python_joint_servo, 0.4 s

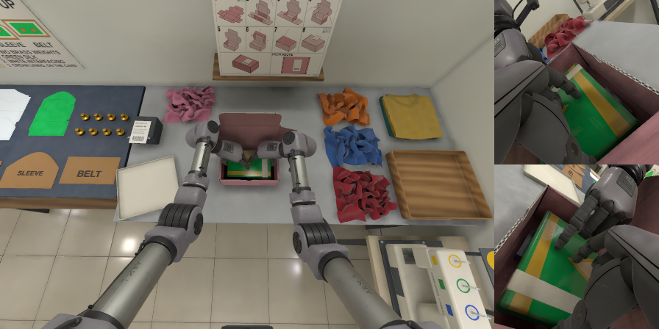R joints 26 -8 66 39 -81 -79, 540 -62 856, 4 17 -99, 18 97 17, 58, tips 15 -4 124, 25 96 125, 5 44 74, -11 40 66, -27 38 60. L joints 35 -9 50 39 -90 -96, 526 43 856, -3 -17 -98, 18 97 -18, 58, tips 15 3 124, 25 -96 126, 5 -44 74, -11 -40 66, -27 -38 60. Torso joints 567. Base. Head 0 69. Camera 216 0 1654, 36 0 -93, 0 -100 0
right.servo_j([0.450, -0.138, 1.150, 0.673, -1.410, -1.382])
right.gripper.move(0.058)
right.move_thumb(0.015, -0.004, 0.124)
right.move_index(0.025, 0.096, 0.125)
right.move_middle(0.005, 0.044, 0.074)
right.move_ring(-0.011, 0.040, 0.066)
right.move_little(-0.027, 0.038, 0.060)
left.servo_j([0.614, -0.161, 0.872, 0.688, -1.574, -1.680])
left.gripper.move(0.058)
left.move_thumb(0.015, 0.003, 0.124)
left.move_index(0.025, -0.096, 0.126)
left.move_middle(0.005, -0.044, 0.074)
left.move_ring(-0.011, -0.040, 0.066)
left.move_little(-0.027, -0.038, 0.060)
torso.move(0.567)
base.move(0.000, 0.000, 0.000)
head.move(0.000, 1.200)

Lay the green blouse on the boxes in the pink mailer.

right.servo_j([0.458, -0.138, 1.100, 0.685, -1.374, -1.408])
right.gripper.move(0.045)
right.move_thumb(0.017, 0.006, 0.127)
right.move_index(0.025, 0.101, 0.125)
right.move_middle(0.005, 0.043, 0.074)
right.move_ring(-0.011, 0.040, 0.067)
left.servo_j([0.637, -0.160, 0.790, 0.698, -1.527, -1.720])
left.gripper.move(0.044)
left.move_thumb(0.015, -0.006, 0.126)
left.move_index(0.026, -0.101, 0.125)
left.move_ring(-0.012, -0.040, 0.065)
left.move_little(-0.027, -0.037, 0.060)
head.move(-0.002, 1.200)
